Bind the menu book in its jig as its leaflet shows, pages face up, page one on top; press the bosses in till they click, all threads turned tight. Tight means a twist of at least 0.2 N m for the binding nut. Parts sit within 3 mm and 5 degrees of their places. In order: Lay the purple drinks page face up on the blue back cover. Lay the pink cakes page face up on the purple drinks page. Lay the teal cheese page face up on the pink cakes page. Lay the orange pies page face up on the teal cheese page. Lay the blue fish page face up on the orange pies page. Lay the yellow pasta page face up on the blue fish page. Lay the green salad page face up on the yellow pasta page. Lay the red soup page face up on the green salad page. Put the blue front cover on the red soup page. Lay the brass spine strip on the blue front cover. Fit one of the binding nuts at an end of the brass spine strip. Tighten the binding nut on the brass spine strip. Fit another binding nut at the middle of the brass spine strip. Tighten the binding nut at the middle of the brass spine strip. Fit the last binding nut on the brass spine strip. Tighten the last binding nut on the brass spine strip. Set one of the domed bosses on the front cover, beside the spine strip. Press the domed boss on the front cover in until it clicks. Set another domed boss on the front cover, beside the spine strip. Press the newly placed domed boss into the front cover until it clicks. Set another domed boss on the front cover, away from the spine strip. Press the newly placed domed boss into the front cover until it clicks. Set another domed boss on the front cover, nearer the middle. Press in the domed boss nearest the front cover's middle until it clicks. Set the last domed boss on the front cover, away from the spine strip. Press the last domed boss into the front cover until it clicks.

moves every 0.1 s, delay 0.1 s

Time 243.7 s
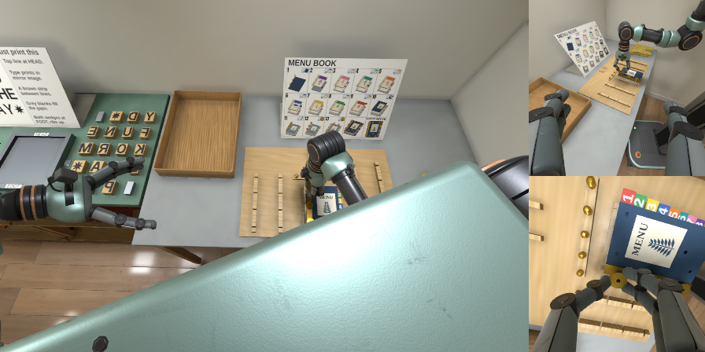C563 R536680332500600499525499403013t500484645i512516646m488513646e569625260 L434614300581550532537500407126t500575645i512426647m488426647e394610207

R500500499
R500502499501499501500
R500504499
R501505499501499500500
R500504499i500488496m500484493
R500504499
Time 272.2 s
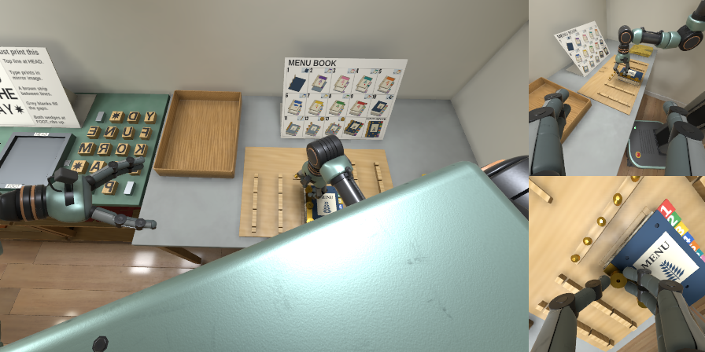C563 R536683332500600500576500435020t500481645i512518646m488519647e568625259 L434614300581550532537500407126t500575645i512426647m488426647e394610207

R500496498500444500500
R500497498500442500500t500499500i500501500m500501500
R501498498500443500500t500498501i500502501
R501498498500443500500
R501499498500442500500
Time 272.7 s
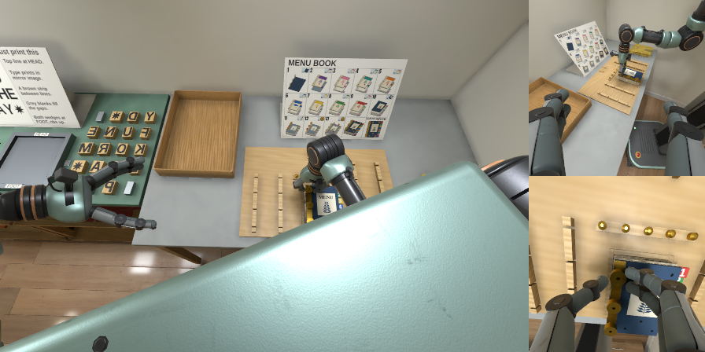C563 R536682331500600500594500534024t500479645i512520646m488520646e569625258 L434614300581550532537500407126t500575645i512426647m488426647e394610207

R501499498500442500500
R502499499500443500500
R502499499500443500500
R502500499500442500500
R501500499500442500500
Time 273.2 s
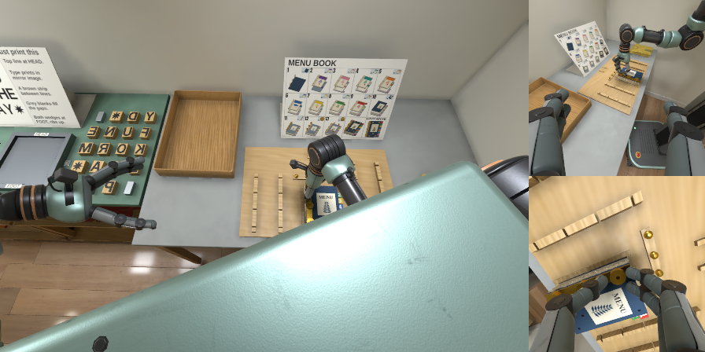C563 R537682331500600500516500599024t500479646i512520646m488520646e569625258 L434614300581550532537500407126t500575645i512426647m488426647e394610207

R501499499500443500500
R501499500500442500500
R502499500500442499500
R502499500500442499500
R501499500500443500500
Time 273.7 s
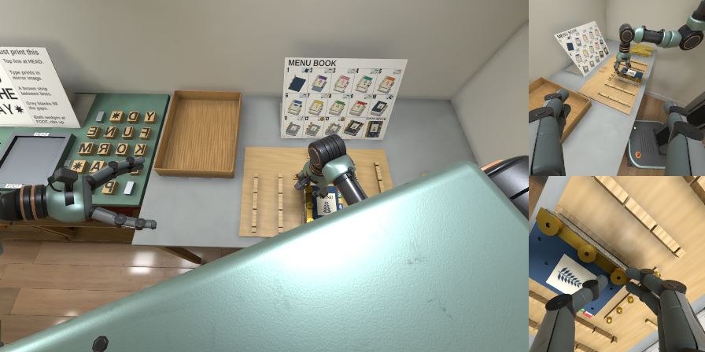C563 R537682331501600500421500561024t500479646i512520646m488520646e570625258 L434614300581550532537500407126t500575645i512426647m488426647e394610207

R501499501500443500500
R501500501500443500500
R501500501500443500500
R500499501500443500500
R500499500500442500500
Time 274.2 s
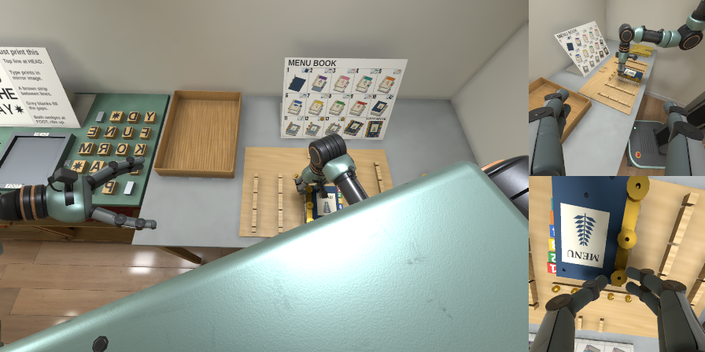C563 R537682332500600500408500461024t500479646i512520646m488520646e570625259 L434614300581550532537500407126t500575645i512426647m488426647e394610207

R500500500500442500500
R500501500500443499500
R499502500500443499500
R499504499500443500500
R499504499500443500500
